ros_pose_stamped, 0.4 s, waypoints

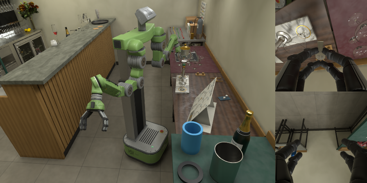R 156 -815 372, 27 -66 -71, 93 38 0, 99, tips 19 -58 147, 18 58 147, -18 58 147, -18 -58 147. L 182 646 210, 46 0 -89, 0 100 -1, 5, tips 18 8 146, 18 -12 146, -18 -6 146, -18 4 146. Base. Camera 742 -1282 1022, -45 72 -53, 87 49 -7
right_pose: {position: {x: 0.1559, y: -0.8147, z: 0.3720}, orientation: {x: 0.516, y: 0.766, z: -0.214, w: 0.317}}
right_gripper: {position: 0.0995}
right_thumb: {thumb_x: 0.0188, thumb_y: -0.0578, thumb_z: 0.1466}
right_index: {index_x: 0.0184, index_y: 0.0577, index_z: 0.1471}
right_middle: {middle_x: -0.0184, middle_y: 0.0581, middle_z: 0.1469}
right_ring: {ring_x: -0.0184, ring_y: -0.0584, ring_z: 0.1469}
left_pose: {position: {x: 0.1822, y: 0.6461, z: 0.2102}, orientation: {x: -0.003, y: 0.972, z: -0.002, w: 0.236}}
left_gripper: {position: 0.0047}
left_thumb: {thumb_x: 0.0183, thumb_y: 0.0083, thumb_z: 0.1460}
left_index: {index_x: 0.0184, index_y: -0.0124, index_z: 0.1463}
left_middle: {middle_x: -0.0184, middle_y: -0.0065, middle_z: 0.1456}
left_ring: {ring_x: -0.0184, ring_y: 0.0043, ring_z: 0.1457}
base: {forward: 0.0000, left: 0.0000, turn_left: 0.000}

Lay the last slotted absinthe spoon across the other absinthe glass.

right_pose: {position: {x: 0.1568, y: -0.8146, z: 0.3719}, orientation: {x: 0.516, y: 0.766, z: -0.214, w: 0.317}}
right_gripper: {position: 0.0998}
right_thumb: {thumb_x: 0.0187, thumb_y: -0.0579, thumb_z: 0.1466}
right_index: {index_x: 0.0184, index_y: 0.0580, index_z: 0.1471}
right_middle: {middle_x: -0.0184, middle_y: 0.0585, middle_z: 0.1467}
right_ring: {ring_x: -0.0184, ring_y: -0.0583, ring_z: 0.1469}
left_pose: {position: {x: 0.1830, y: 0.6461, z: 0.2101}, orientation: {x: -0.003, y: 0.972, z: -0.002, w: 0.236}}
left_gripper: {position: 0.0000}
left_thumb: {thumb_x: 0.0183, thumb_y: -0.0019, thumb_z: 0.1414}
left_index: {index_x: 0.0174, index_y: 0.0036, index_z: 0.1393}
left_middle: {middle_x: -0.0184, middle_y: 0.0083, middle_z: 0.1389}
left_ring: {ring_x: -0.0184, ring_y: -0.0101, ring_z: 0.1383}
base: {forward: 0.0456, left: -0.0891, turn_left: 0.104}
